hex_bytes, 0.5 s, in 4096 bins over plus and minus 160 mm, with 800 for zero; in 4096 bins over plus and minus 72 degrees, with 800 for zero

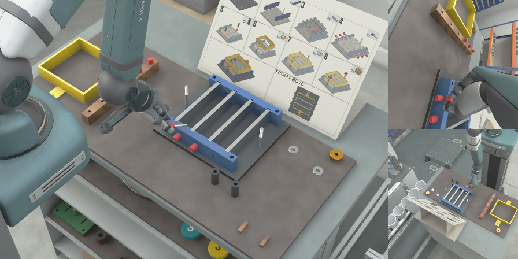R -57 989 904, 58 81 -11, -14 23 96, 1, tips 16 36 124, 16 59 126, 7 45 63. Base. Camera 1079, 0 74 67, 100 0 0

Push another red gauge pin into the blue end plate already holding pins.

74B51FA508AA660421FFF8068137F98067F77F4800800800800800800
